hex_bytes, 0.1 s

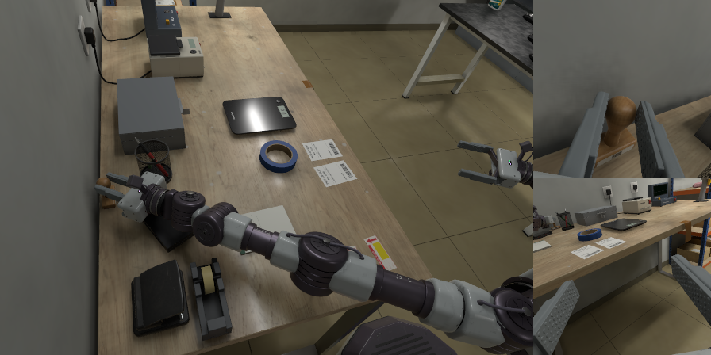R 670 610 662, -95 10 31, 30 -10 95, 104. L -303 634 483, -93 10 34, 35 0 94, 30. Camera 701, 10 76 65, 99 -13 0

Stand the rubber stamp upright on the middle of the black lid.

8008008008008008000007FF8007F8800800800FFA
